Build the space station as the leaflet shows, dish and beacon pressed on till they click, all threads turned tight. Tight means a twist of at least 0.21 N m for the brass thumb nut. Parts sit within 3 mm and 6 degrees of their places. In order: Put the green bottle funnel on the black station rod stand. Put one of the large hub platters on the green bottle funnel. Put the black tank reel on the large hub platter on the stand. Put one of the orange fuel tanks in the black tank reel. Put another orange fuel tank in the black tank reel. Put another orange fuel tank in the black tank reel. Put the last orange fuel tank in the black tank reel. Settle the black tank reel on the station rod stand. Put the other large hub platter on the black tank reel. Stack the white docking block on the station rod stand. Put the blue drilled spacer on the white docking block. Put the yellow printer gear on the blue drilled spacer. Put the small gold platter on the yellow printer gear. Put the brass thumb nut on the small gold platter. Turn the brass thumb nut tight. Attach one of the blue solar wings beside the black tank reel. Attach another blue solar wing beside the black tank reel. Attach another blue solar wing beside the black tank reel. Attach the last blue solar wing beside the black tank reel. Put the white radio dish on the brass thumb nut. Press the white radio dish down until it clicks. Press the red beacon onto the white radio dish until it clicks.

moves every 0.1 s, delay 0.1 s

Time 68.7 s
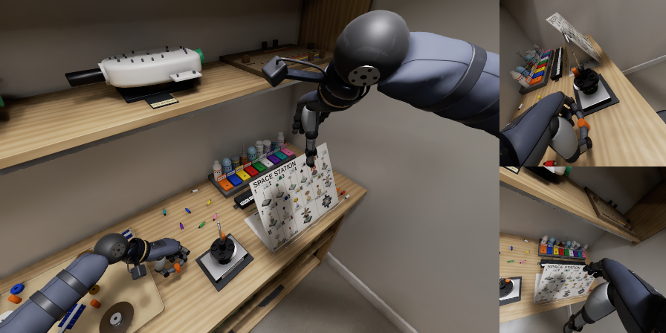C541 R526563338500600500497500600096t515488623i521606624m504606625r487607622l472604602e603537297 L442669321518597483437498422005t518468607i518441609m507455563r490458556l478459551e383614240 E498541

L533486524499469499500
L533488524499468500500
L532490523500469500500
L530493520500471500500
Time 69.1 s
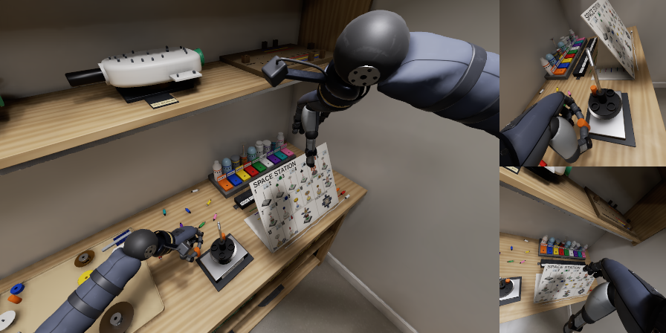C541 R526563338500600500497500600096t515488623i521606624m504606625r487607622l472604602e603537297 L457664332525596491479497402005t518468607i518441609m507455562r490458556l478458551e396624243 E498541

L525500514500478501500
L518506509500485501500
L509505504500492500500
L503502501
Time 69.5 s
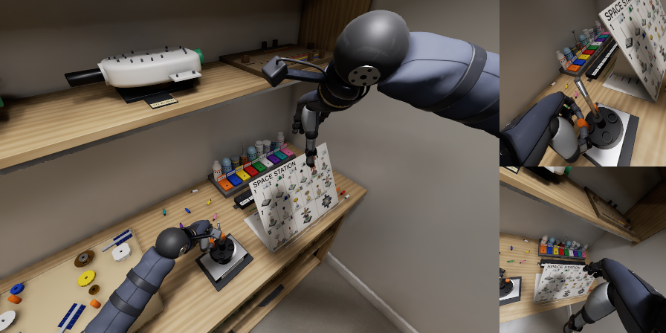C541 R526563338500600500497500600096t515488623i521606624m504606625r487607622l472604602e603537297 L466664338526596499508497400005t518468607i518441609m507455562r490458556l478458551e413632245 E498541

hold
hold
hold
hold
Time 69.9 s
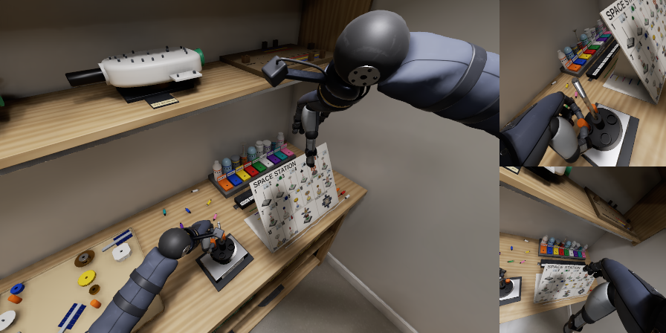C541 R526563338500600500497500600096t515488623i521606624m504606625r487607622l472604602e603537297 L467664338526596499509497400005t518468607i518441609m507455562r490458556l478458551e415633246 E498541

L500501500502500504500
L500502500504500507500
L501504499504500505500
L500506499
